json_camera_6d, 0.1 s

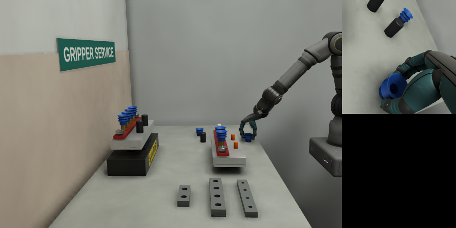R 340 98 1443, 3 98 20, -64 -13 75, 36, tips 13 14 104, 20 63 105, 5 64 105. Base. Camera 413, -3 -98 -20
{"arm": {"position": [0.340, 0.098, 1.443], "rotation": [-0.764, 0.151, -0.628, -0.645, -0.128, 0.753], "gripper": 0.036, "thumb": [0.013, 0.014, 0.104], "index": [0.020, 0.063, 0.105], "middle": [0.005, 0.064, 0.105]}, "base": [0.000, 0.000, 0.000]}

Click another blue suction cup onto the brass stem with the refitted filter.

{"arm": {"position": [0.340, 0.099, 1.443], "rotation": [-0.763, 0.151, -0.628, -0.645, -0.128, 0.753], "gripper": 0.027, "thumb": [0.013, 0.018, 0.104], "index": [0.020, 0.058, 0.105], "middle": [0.005, 0.058, 0.105]}, "base": [0.000, 0.000, 0.000]}
